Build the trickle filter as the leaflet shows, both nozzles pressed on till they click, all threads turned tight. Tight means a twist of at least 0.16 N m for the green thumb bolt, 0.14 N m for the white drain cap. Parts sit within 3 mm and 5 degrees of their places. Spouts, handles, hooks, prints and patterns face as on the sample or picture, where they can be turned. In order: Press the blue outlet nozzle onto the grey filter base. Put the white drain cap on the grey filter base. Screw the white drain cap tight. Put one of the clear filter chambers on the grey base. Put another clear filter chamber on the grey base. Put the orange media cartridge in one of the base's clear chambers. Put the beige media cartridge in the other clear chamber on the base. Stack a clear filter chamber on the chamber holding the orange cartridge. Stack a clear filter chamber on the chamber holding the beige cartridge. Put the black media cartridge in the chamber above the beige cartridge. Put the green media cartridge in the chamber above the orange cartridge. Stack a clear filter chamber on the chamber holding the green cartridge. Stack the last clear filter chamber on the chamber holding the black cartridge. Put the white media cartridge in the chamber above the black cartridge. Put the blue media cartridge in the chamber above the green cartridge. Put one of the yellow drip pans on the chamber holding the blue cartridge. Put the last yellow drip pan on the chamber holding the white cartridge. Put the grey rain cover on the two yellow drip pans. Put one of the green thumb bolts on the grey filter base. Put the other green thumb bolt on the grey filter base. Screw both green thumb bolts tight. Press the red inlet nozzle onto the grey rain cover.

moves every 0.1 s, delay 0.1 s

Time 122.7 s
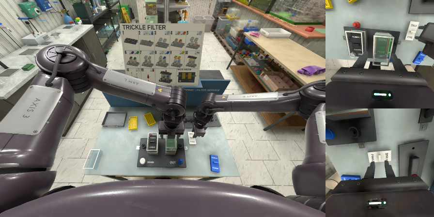C554 R548667321500600500501500600028e600555291 L504640304500600500600500499070e437541305 E500552

L453502491
L449502491
L448503491
L448504490
L448505490500500500500
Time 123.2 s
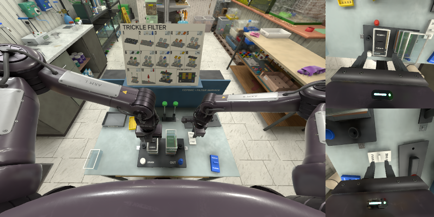C554 R548667321500600500501500600028e601555291 L478642299500600500600500499074e411541298 E500552

L449507491e454501474
L450509491e457502471
L450510491e456506466
L451511491e455515460
L451513491e459520456
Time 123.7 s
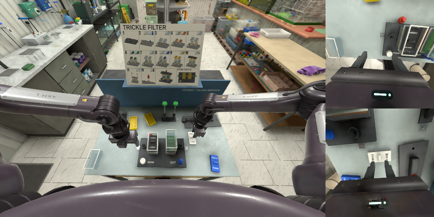C554 R548667321500600500501500600028e601555291 L450647295500600500600500499074e386544280 E500552

L450514491e462521450
L450513491e468520447
L451513491e474520444
L451513491
L451513491
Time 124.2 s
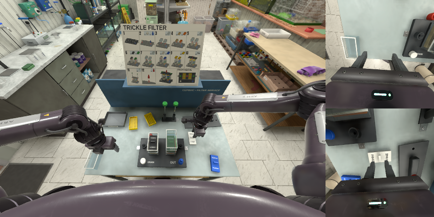C554 R548667321500600500501500600028e602555292 L423655290500600500600500499074e370555249 E500552

L452513492
L454513492
L458511493
L467512494
L478513495
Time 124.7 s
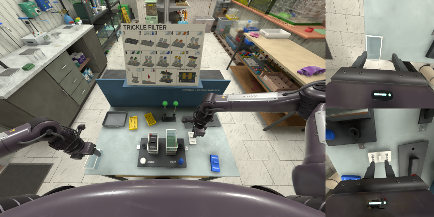C554 R548667321500600500501500600028e602555292 L399662287500600500600500499074e368558229 E500552

L490511497
L498508499
L501504500
hold
hold
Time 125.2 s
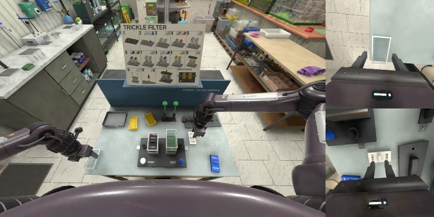C554 R548667321500600500501500600028e601555292 L396666286500600500600500499074e368558229 E500552

hold
hold
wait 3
L503499499
hold
L502499499
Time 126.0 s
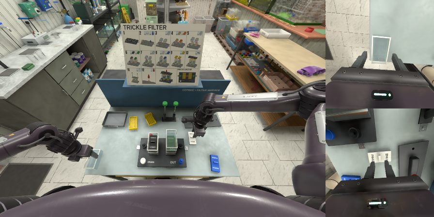C554 R548667321500600500501500600028e601555292 L396666286500600500600500499074e368558230 E500552

hold
hold
L501507498
L500514498501500500500
L500517498
L501517498
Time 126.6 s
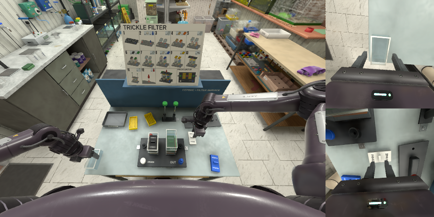C554 R548667321500600500501500600028e601555292 L396670286500600500600500499074e368558232 E500552

L501517499
L500515499
L501510499
L501506499
hold
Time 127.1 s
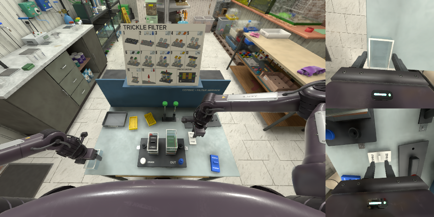C554 R548667321500600500501500600028e601555292 L396678286500600500600500499074e368559238 E500552

L501500499
hold
L501499499500500500481
hold
hold
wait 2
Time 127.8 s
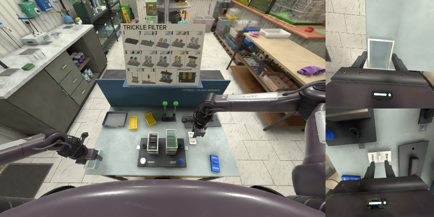C554 R548667321500600500501500600028e601555292 L396679286500600500600500499062e368559238 E500552

hold
hold
hold
L501494499500500500496
L502483499
L512476501
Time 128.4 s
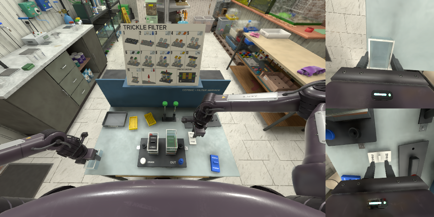C554 R548667321500600500501500600028e602555291 L397676286500600500600500499058e368558235 E500552

L527476504
L539477507
L545477509
L548477510e505503534
L549476509e508504539
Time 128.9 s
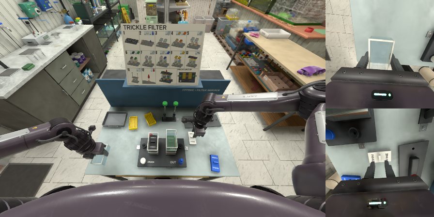C554 R548667321500600500501500600028e601555292 L417663291500600501600500499058e369558246 E500552

L549477507e512502544
L548476509e517497549
L549477509
L549478509
Re499501502 L550480509e534487552
